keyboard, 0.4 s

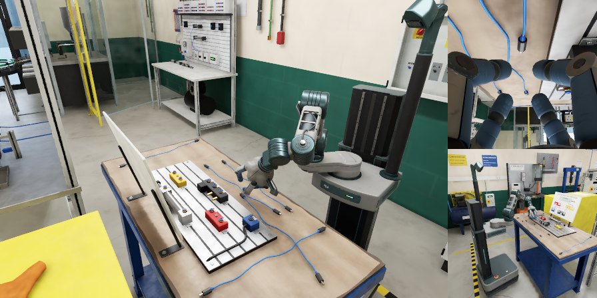R 92 611 966, -31 78 55, -89 -44 13, 40, tips 0 -30 157, 29 0 158, 0 29 158, -29 0 158. Base. Camera 706, 0 43 90, 100 1 0

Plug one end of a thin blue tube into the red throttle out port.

> a13 f39 w29 i4 q1 j2
